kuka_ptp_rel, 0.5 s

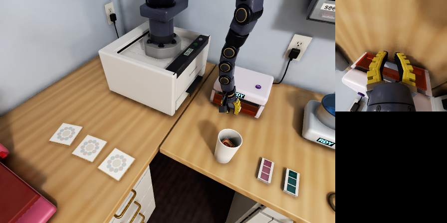R joints 10 29 7 26 -28 -10 -86, 368 -60 48, 31 12 -94, -95 4 -31, 17. Camera 399 -650 605, -34 59 -73, 87 50 0

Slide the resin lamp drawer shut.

PTP_REL {A1 -0.55, A2 0.00, A3 -0.10, A4 0.08, A5 0.73, A6 -0.11, A7 0.01}
GRIP(15.0)
